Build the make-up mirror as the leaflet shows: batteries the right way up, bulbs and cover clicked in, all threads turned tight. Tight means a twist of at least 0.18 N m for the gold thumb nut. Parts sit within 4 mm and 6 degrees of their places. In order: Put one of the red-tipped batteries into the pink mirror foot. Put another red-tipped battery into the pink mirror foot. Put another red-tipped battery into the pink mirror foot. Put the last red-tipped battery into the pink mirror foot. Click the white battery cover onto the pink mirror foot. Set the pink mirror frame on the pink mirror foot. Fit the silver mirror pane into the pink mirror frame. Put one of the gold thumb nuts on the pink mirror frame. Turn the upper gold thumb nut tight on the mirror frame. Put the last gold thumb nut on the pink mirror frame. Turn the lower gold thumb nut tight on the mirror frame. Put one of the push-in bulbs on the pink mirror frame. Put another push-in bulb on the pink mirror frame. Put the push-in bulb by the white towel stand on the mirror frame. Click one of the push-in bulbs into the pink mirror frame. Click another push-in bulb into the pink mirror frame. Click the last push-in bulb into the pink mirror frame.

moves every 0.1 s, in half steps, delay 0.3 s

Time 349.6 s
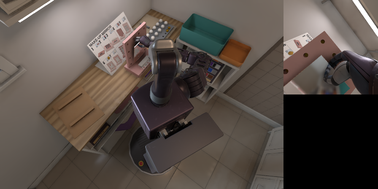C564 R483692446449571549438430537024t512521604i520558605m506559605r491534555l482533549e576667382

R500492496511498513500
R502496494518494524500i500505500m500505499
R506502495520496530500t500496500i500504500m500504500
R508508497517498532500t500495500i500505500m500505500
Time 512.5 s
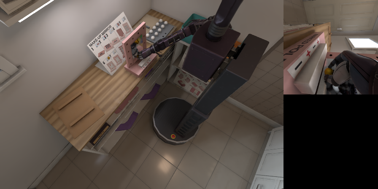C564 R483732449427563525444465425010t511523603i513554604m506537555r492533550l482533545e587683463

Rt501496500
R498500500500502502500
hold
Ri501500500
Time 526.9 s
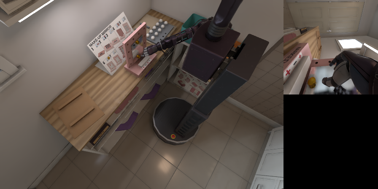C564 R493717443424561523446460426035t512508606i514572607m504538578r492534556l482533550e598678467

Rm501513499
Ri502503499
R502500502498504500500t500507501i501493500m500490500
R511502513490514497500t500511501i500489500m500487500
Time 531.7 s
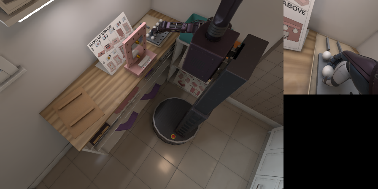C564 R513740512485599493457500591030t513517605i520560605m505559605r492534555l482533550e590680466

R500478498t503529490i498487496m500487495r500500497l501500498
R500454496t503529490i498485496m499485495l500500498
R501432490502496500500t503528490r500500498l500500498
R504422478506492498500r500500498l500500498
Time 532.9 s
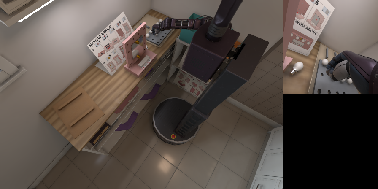C564 R515720500488599506444488582002t513533604i519549605m505546605r491533555l482533550e601675469

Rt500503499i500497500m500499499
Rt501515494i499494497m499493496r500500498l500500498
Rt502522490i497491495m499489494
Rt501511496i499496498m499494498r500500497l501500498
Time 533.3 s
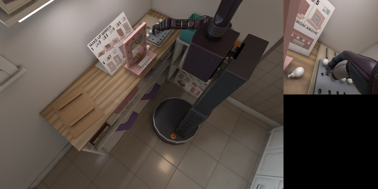C564 R515721500488599506444488582000t513535605i520544605m506543606r491534556l482533550e601675468

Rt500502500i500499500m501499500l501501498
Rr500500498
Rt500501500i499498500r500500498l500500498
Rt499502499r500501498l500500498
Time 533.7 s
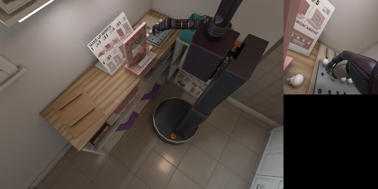C564 R515721500488599506444488582000t513540603i520544605m504540604r491534553l482533548e601675468

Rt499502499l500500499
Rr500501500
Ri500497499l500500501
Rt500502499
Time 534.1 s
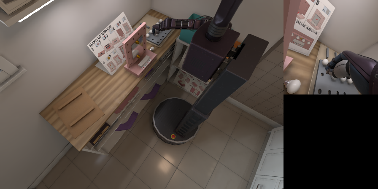C564 R515721500488599506444488582000t514538604i520545606m505541605r491534551l482534546e601675468

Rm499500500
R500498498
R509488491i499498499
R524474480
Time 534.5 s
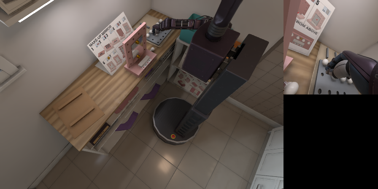C564 R515721500488599506444488582000t514538604i521545606m505541605r491535551l482534546e601675468

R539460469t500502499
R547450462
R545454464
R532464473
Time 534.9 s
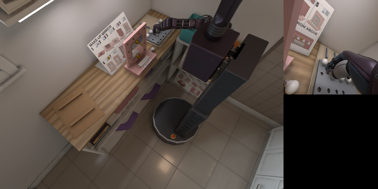C564 R518717498488599506444488582000t514538604i520545606m504541605r491535551l482534546e606672469

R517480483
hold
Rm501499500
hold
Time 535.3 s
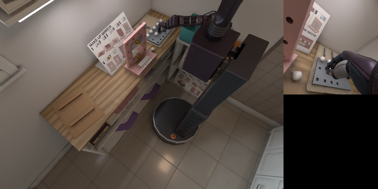C564 R527708491488599506444488582000t514538603i520545605m504541605r491535551l482534546e614667470

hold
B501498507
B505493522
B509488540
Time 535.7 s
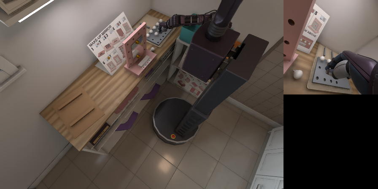C564 R527708491488599506444488582000t514538603i520545605m505540605r491535551l482534546e614667470

R498502504 B512484552
Rt500502499 B513483557
B513484554
Rm499500500 B510487541
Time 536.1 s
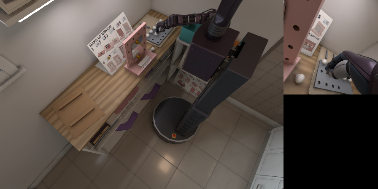C564 R517708490487599505438488577000t514538604i520545605m505540605r491535551l482534546e603666479

B505493524
hold
hold
hold
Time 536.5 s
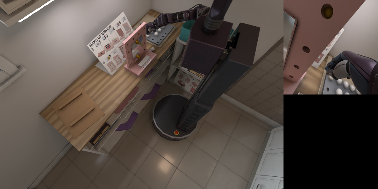C564 R499708489487599503427489568000t514538603i520544605m504540605r491535551l482534546e588667488

hold
Rm501500499
hold
hold
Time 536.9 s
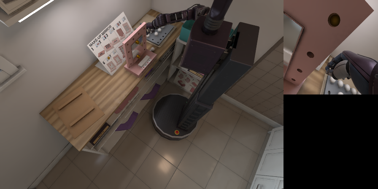C564 R499708488487599503427488567000t514538603i520544605m504540605r491535551l482534546e588667488

hold
R509504493504488502500t500499500i499500500m500502501
R517508487510474505500t500489501i501509501m500512502r500500502l500500501
R521510484512466505500t499477501i501516501m500520502r500499503
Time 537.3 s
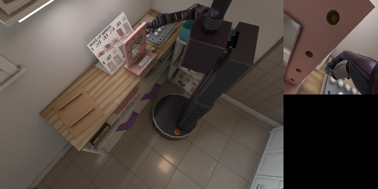C564 R499708488487599503427488567000t514538603i520544605m505541604r491535551l482534546e588667488

R523510484512466505500t499476500i500520499m500523500l500500501
R523512484512464505500i499514499r500499502l500500501
R521512484512464505500r500500502l500500501
R519512486511464507500t500497500l500500501
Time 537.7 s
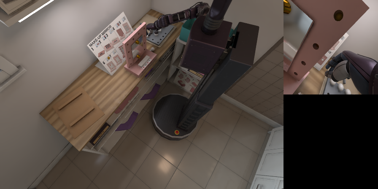C564 R502710486483598507416482551021t513523605i521556606m505556606r492534553l482534547e595661489

R517512487511464507500t500500501
R515512489512466505500l501500501
R515512489512466505500
R513512491512464505500m500499500
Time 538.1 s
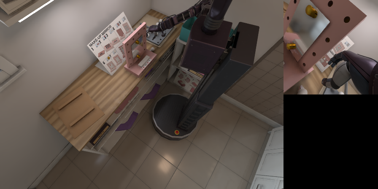C564 R507712484476597510407474525043t513511604i520566605m505567605r492534555l481534548e601654491

R511512493512464505500l500499501
R508512495511464507500
R506512497511464507500
R504512498512464505500
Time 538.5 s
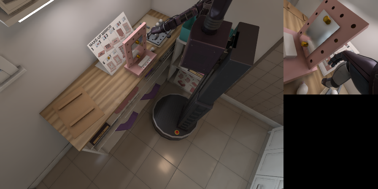C564 R510715482470595512405470498042t513512605i520566605m505567605r492534556l482534549e603650491

R502512500512466505500
R502512500512466505500
R502512500512464505500
R500510500512464505500
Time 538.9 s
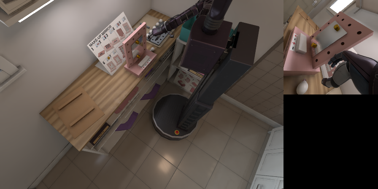C564 R511718481462592511410467470042t513512605i520566605m505566605r492534556l482533550e603649492

R500512500512464505500
R502512500512464505500
R502512502514464505500
R502512500512466505500
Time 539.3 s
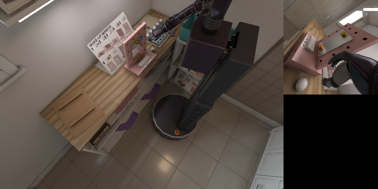C564 R511720482456589508423467445042t513512605i520566605m505566605r492534556l482533550e599648493

R500512500511466507500
R500510500511464507500
R502510500512464505500
R502512502514464505500
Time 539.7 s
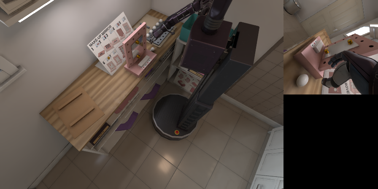C564 R511723482451587504442470424042t513512605i520566605m505566605r492534556l482533550e596650493

R500512502514464505500
R500512500512464505500
R500512500512464505500
R502512500512466505500
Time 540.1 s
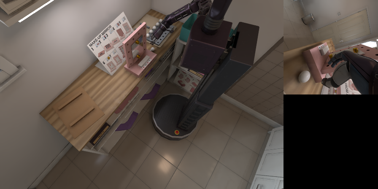C564 R512726483446584497469477408042t513512605i520566605m505566605r492534556l482533550e591654493

R502510500514466505500
R500510500514464505500
R500512502512464505500
R500512502512466505500
